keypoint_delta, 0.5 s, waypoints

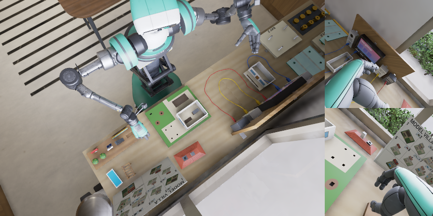R -105 1159 150, 3 100 -4, 60 -6 -80, 34, tips 14 22 124, 24 71 125, 6 71 125, -10 41 66, -22 39 60. L 437 835 542, -28 43 -86, -94 -29 16, 96, tips 15 12 123, 21 -106 124, 4 -106 125, -13 -107 122, -28 -104 102. Base. Camera 1261, 1 97 26, 100 -1 0

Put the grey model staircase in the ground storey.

R318529451508503488507497488t500500500i500500500m500500500r500500499l501500499 L500500500500500500500500500 B500500500
